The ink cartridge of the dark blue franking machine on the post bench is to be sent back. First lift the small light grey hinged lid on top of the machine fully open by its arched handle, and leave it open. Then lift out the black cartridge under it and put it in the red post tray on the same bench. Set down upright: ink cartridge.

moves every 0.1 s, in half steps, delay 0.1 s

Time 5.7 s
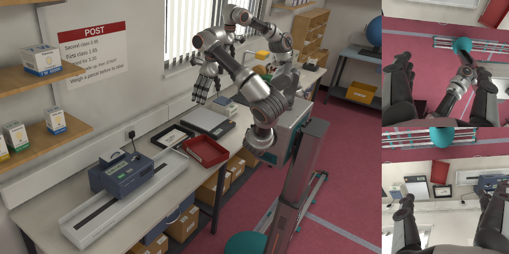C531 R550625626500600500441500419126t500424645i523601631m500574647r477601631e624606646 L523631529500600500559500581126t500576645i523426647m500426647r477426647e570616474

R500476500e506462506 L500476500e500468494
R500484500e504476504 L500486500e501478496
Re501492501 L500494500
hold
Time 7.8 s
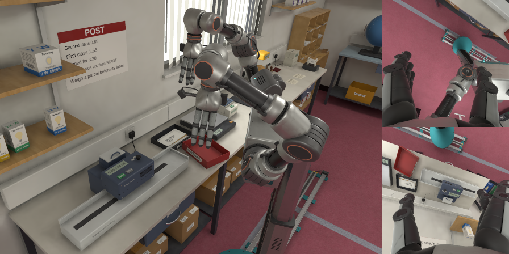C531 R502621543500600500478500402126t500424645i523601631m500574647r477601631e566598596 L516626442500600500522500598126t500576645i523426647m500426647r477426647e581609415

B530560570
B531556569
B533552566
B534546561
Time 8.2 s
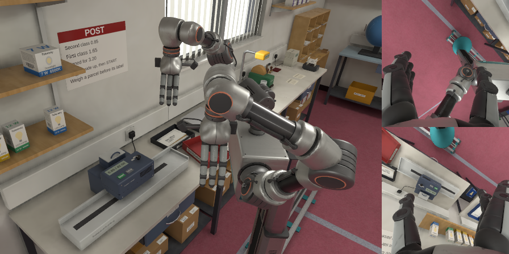C531 R482621497500600500500500400126t500424645i523601631m500574647r477601631e534598561 L518627401500600500500500600126t500576645i523426647m500426647r477426647e588609388

B532540556
B529534550
B527528543
B523522535
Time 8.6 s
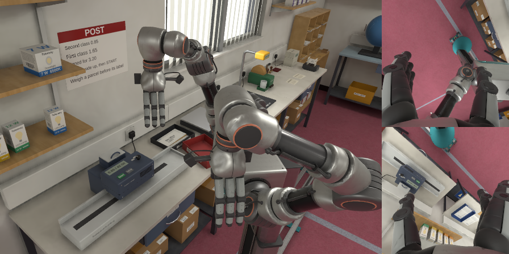C531 R471621461500600500517500401126t500424645i523601631m500574647r477601631e511598533 L522627374500600500483499599126t500576645i523426647m500426647r477426647e595609372

B518516527
B512510519
B506505510
hold
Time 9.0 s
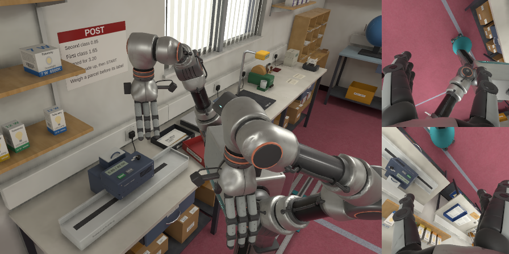C531 R467621446500600500524500403126t500424645i523601631m500574647r477601631e500598518 L525627363500600500476500597126t500576645i523426647m500426647r477426647e598609365

hold
hold
hold
hold
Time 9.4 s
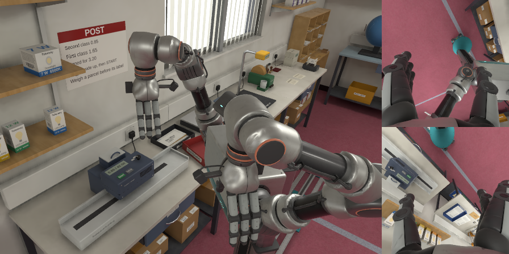C531 R468621448500600500524500403126t500424645i523601631m500574647r477601631e500598517 L526626364499600500476500597126t500576645i523426647m500426647r477426647e598609365

hold
hold
hold
hold
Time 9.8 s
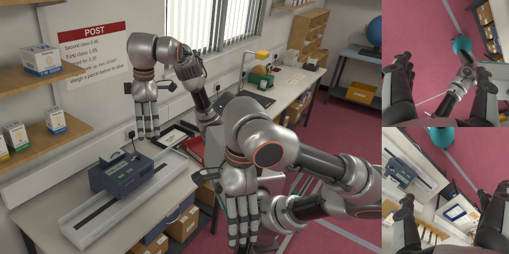C531 R468621447500600500524500403126t500424645i523601631m500574647r477601631e500598517 L525626363500600500476500597126t500576645i523426647m500426647r477426647e598609365

hold
R493514513500498500500t500505500i500501499m500495500r500501499e484502524
R486528528501496501500t500511500m500489500e467504546
R480538542501494501500t500511500m500489500e453510563
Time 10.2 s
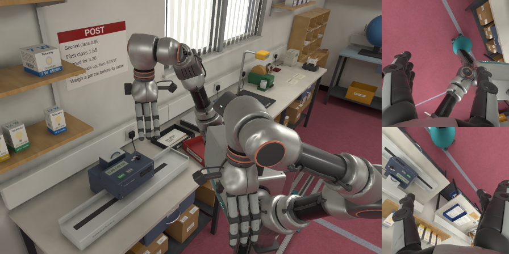C531 R467623449500600500525500403125t500427645i523601631m500570647r477601631e498599519 L526626363499600500476500597126t500576645i523426647m500426647r477426647e598609365

R475546555503492500500t500510499i500502498m500489499r500502498e439520572
R471554565504490501500t500508499m500489499e440526579
R468560570503488503500t500507500m500489500e454524582
R470562569503488503500t500506500m500488500e467524580
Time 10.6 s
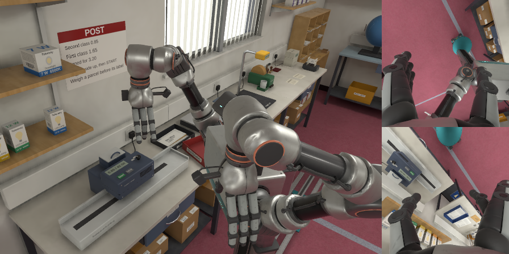C531 R461634462498600503532503405098t500440645i523600632m500555646r477600632e486602535 L525626364500600500476500597126t500576645i523426647m500426647r477426647e598609365

R470564569504490501500t500507500m500487500e472524575
R470564569504490501500t500508500m500488500e477526573
R468564570504488501500t500508500m500488500e480530571
R467564572506488503500t500509500m500488500e481534569
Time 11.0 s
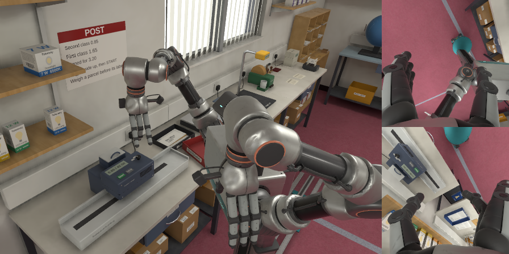C531 R454649477496600505540506408077t500447645i523600632m500541647r477600632e480608553 L526626363499600500476500597126t500576645i523426647m500426647r477426647e598609365

R467564572506490503500t500509500m500488500e482538568
R468564570503490503500t500510500m500488500e484540566
R468564570503488503500t500509500m500488500e495534564
R470564572506488503500t500509500m500495500e498534561
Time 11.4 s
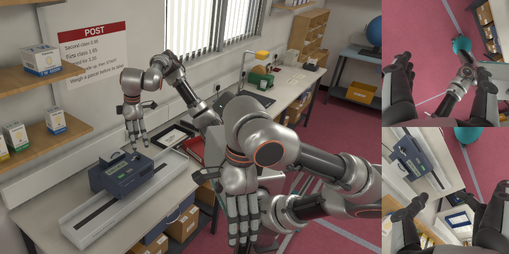C531 R447663494494600507547509412053t500456645i523600632m500527647r477600632e476617569 L525626363500600500476500597126t500576645i523426647m500426647r477426647e598609365

R470564572506490503500t500511500m500495500e495542561
R468564570504490501500t500512500m500496500e495546561
R467564569503488503500t500512499e497550559
R468564570504488504500t500513499m500498500e498554558
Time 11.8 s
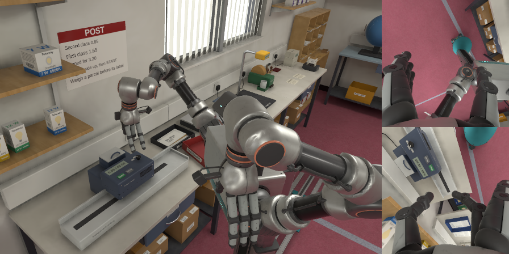C531 R440678510491599509555513417035t500468645i523600632m500520647r477600632e475626582 L525626363499600500476500597126t500576645i523426647m500426647r477426647e598609365

R470564572506490503500t500508498i500502498m500488496r500502498e501556555
R468564570506490503500t500502500i500503497m500499500r500503497e505556554
R468564570504490504500t500503500m500502500e509556552
R468566570504490504500t500509498i500502499m500491497r500501499e511560551
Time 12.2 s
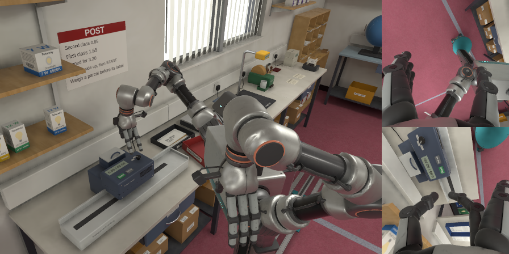C531 R433692526488599512561516423021t500476644i523599632m500515645r477599632e475638595 L525626363500600500476500597126t500576645i523426647m500426647r477426647e598609365

R468564570504488504500t500501500i500503497m500503501r500503497e511570551
R467564572506488503500t500502500m500499500r500503497e514566545
R467566572506490503500t500498501m500507502
R468564570504490504500t500499501
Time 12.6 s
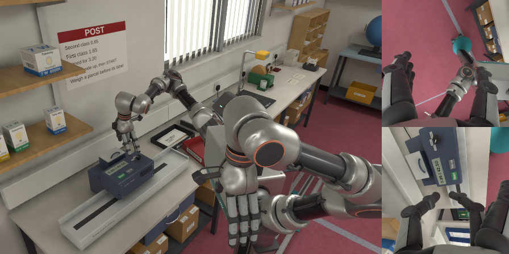C531 R425707542485598513568520429017t500480644i523602630m500515645r477599633e478653606 L525626364500600500476500597126t500576645i523426647m500426647r477426647e598609365

R468564570504488504500m500504501
R468564570504488504500
R468560568504490504500
R468554559503492503500
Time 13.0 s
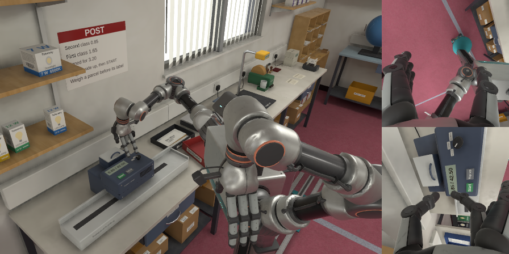C531 R418722558482597515573523436022t500479645i523602629m500519646r477599633e483666614 L525626363500600500476500597126t500576645i523426647m500426647r477426647e598609365

R473544549503492503500
R478532538503494503500
R484522524503496503500
R491512511
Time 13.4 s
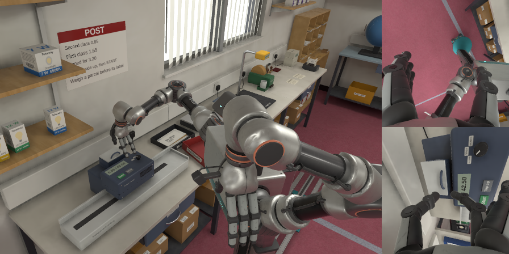C531 R413731568480597515576525440022t500479645i523602629m500519646r477599633e487672618 L525626364500600500476500597126t500576645i523426647m500426647r477426647e598609365

hold
hold
hold
R496510504
R490524507
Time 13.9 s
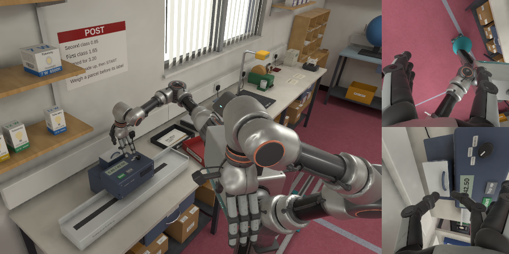C531 R412732569480597516576526441022t500479645i523602629m500519646r477599633e487673618 L525626363500600500476500597126t500576645i523426647m500426647r477426647e598609365

R486538508
R484544510
R487544510e496522501
R490540507500498503500e496522499
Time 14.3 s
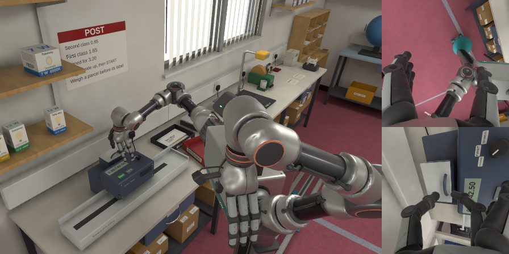C531 R409740571480597516576526441022t500479645i523602629m500519646r477599633e486675617 L525626363500600500476500597126t500576645i523426647m500426647r477426647e598609365

R494532506
R496518501
R499510501
hold
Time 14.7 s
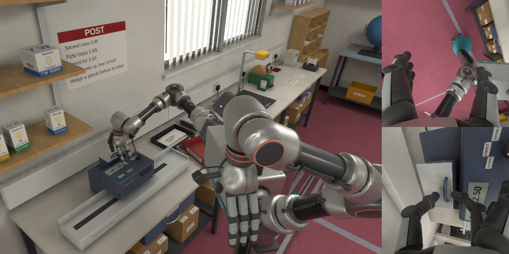C531 R408746572479596516577526441022t500479645i523602629m500519646r477599633e485678617 L525626363500600500476500597126t500576645i523426647m500426647r477426647e598609365

hold
Rt500503500m500497500
Rt500505500m500495500
Rt500505500
Rt500505500m500495500
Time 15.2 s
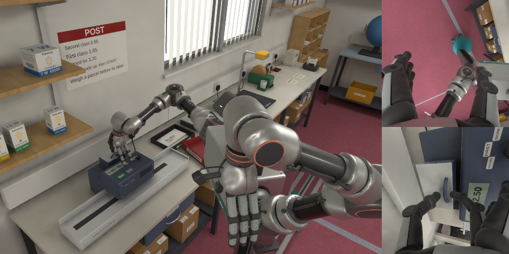C531 R408747572479596516577527441016t500482645i523602629m500516647r477599633e485678617 L525626363500600500476500597126t500576645i523426647m500426647r477426647e598609365

Rt500505500m500495500
Rt500505500m500495500
Rt500505500m500495500
Rt500501500m500495500
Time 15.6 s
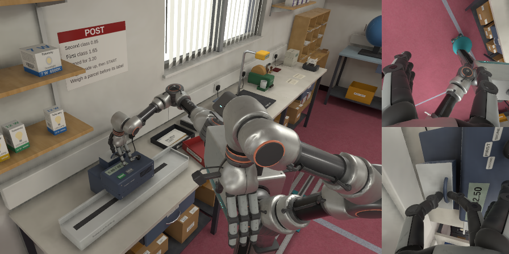C531 R408747572479596516577527441006t500487645i523602629m500511647r477599633e485678617 L525626363500600500476500597126t500576645i523426647m500426647r477426647e598609365

Rt500502499m500497499
Rt500506497i500497503m500491495r500502498
Rt500510495i500494505m500486492r500499501
Rt500511495i500494505m500485492r500496503
Ri500494505r500494504
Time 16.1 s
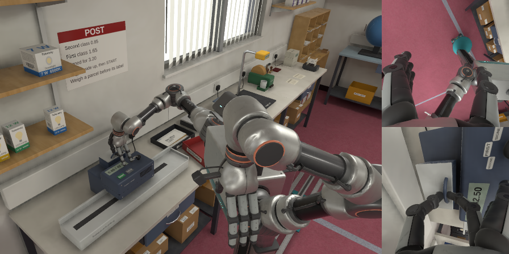C531 R408747572479596516577526441003t500488644i523599632m500508646r477597634e485678617 L525626363500600500476500597126t500576645i523426647m500426647r477426647e598609365

Ri500494505r500494504
Ri500493505r500493504
Ri500493505r500493504
Ri500494504r500493504
